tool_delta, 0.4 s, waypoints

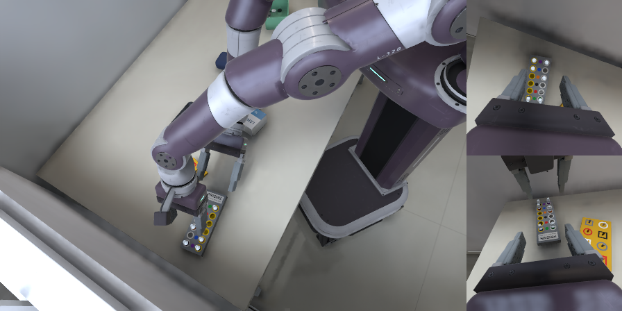R -149 659 283, -34 46 -82, -93 0 38, 80. L -209 634 176, -15 93 -34, -92 -2 38, 67. Camera 722, -14 87 47, 99 16 0

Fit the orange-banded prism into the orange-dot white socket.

R531493445500500500500 L523481458500500500527
